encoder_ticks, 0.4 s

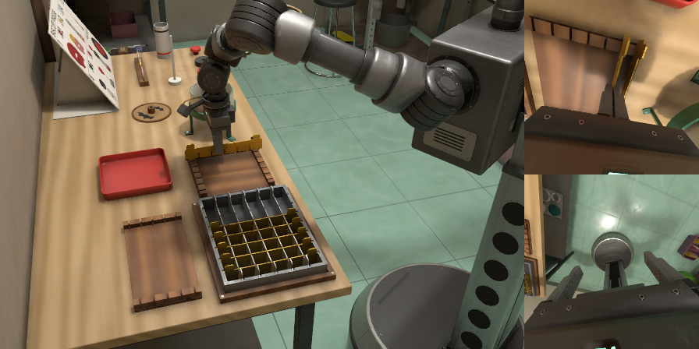R joints 161 8 -124 112 -39 57 -161, 381 -72 333, 0 0 -100, 0 -100 0, 110. L joints -57 143 30 95 -50 23 21, 547 409 47, 0 0 -100, 85 -52 0, 1. Torso joints 598. Camera -356 1223 826, 55 -60 -58, -73 -68 0
3881,2140,635,3327,1604,2697,222,110,1405,3674,2389,3127,1479,2311,2283,1,598

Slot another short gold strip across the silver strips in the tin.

3881,2139,636,3326,1604,2697,222,110,1527,3588,2340,3235,1433,2305,2254,0,598
